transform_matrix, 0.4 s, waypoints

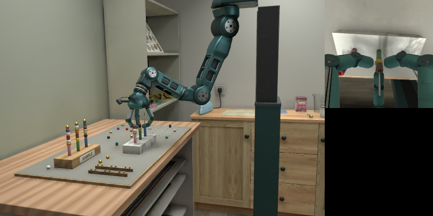R 417 289 99, 0 0 -100, -45 -89 0, 21, tips 0 -19 136, 16 9 136, -16 9 136. Base. Camera -104 1545 405, 31 -94 -16, -95 -31 -3
matrix: 0.893 -0.450 0.000 0.417 -0.450 -0.893 -0.003 0.289 0.001 0.002 -1.000 0.099; gripper: 0.021; thumb: 0.000 -0.019 0.136; index: 0.016 0.009 0.136; middle: -0.016 0.009 0.136
base: 0.000 0.000 0.000

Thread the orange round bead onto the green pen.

matrix: 0.893 -0.450 0.000 0.417 -0.450 -0.893 -0.003 0.289 0.001 0.003 -1.000 0.103; gripper: 0.025; thumb: 0.000 -0.020 0.136; index: 0.017 0.010 0.136; middle: -0.017 0.010 0.136
